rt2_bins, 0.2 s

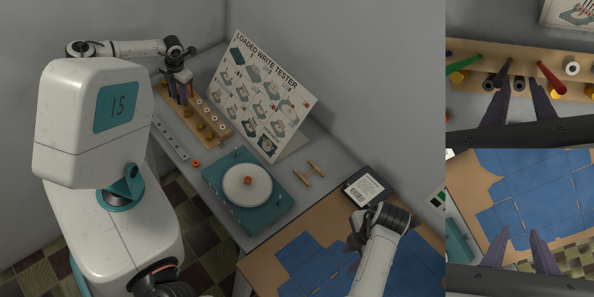R 497 -349 1040, 0 1 -100, -43 -90 -1, 40. L 448 506 858, 0 0 -100, 33 -94 0, 36. Base. Camera 41 -422 1997, 31 46 -83, 85 -53 2

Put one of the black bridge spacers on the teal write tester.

0 128 128 128 128 128 128 176 128 128 128 128 128 128 255 128 128 128
